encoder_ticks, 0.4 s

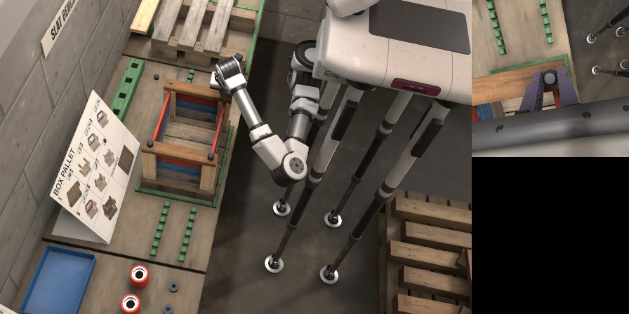R joints -93 80 68 142 63 93 37, 499 39 247, 0 -41 -91, -100 -1 0, 21. Torso joints 682. Base. Camera 413 1268 1583, 0 -59 -81, -98 -17 12
990,2958,2821,3660,2767,3102,2474,21,682,0,0,2048

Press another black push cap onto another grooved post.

996,2965,2813,3658,2760,3105,2470,0,682,0,0,2048
